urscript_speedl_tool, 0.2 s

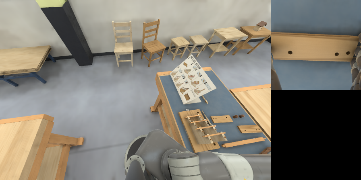R 883 849 -288, -2 100 -1, -98 -2 -20, 152, tips 0 -102 170, 30 93 177, 0 93 176, -30 93 177. Base. Camera 867, 0 84 54, 100 0 0

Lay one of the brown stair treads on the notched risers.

speedl(in_tool([-0.004, -0.004, -0.033, 0.00, 0.00, 0.00]), a=5)
rq_move(0)
set_thumb([0.000, 0.000, 0.000])
set_index([0.000, 0.000, 0.000])
set_middle([0.000, 0.000, 0.000])
set_ring([0.000, 0.000, 0.000])
set_base([0.000, 0.000, 0.00])
